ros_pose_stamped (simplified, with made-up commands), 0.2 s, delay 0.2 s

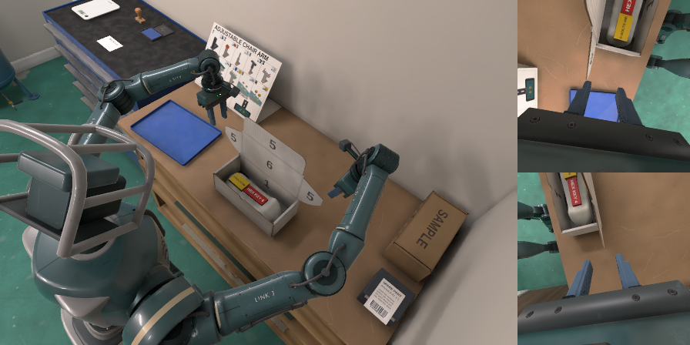R 602 -243 1079, 0 33 -94, 100 2 0, 40. L 557 229 1057, -1 -13 -99, -100 -1 1, 42. Base. Camera 43 -411 1845, 46 38 -80, 70 -71 5
right_pose: {position: {x: 0.6017, y: -0.2427, z: 1.0794}, orientation: {x: -0.689, y: -0.705, z: -0.118, w: 0.117}}
right_gripper: {position: 0.0398}
left_pose: {position: {x: 0.5565, y: 0.2288, z: 1.0566}, orientation: {x: 0.710, y: -0.701, z: 0.045, w: 0.050}}
left_gripper: {position: 0.0418}
base: {forward: 0.0000, left: 0.0000, turn_left: 0.000}

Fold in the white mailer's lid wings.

right_pose: {position: {x: 0.6016, y: -0.2431, z: 1.0792}, orientation: {x: -0.689, y: -0.705, z: -0.118, w: 0.118}}
left_pose: {position: {x: 0.5889, y: 0.2287, z: 1.0587}, orientation: {x: 0.710, y: -0.701, z: 0.044, w: 0.046}}
